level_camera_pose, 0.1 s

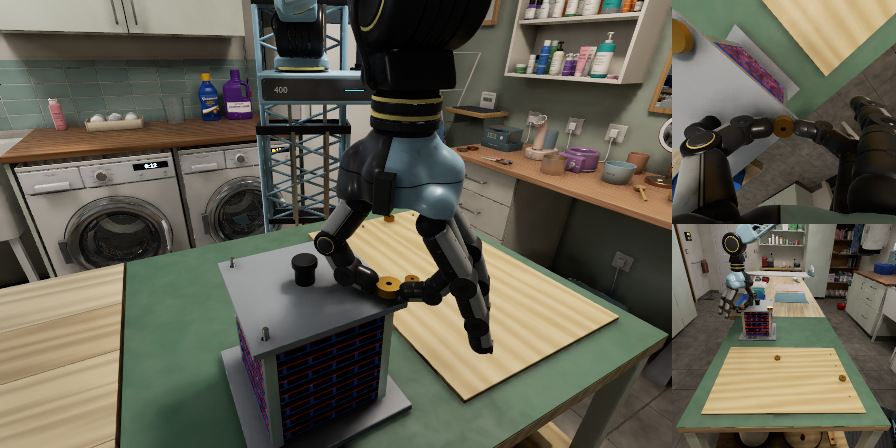R 60 237 314, 0 100 0, 93 0 -37, 22, tips 0 -25 157, 30 94 176, 0 20 160, -30 97 176. Base. Camera 413, 0 44 90, 100 -1 0
R515559328500600500593500463022t500500500i500500500m500500500r500500500 B500500500

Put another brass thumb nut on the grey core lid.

R515559328500600500571500429007t500505498m500490496
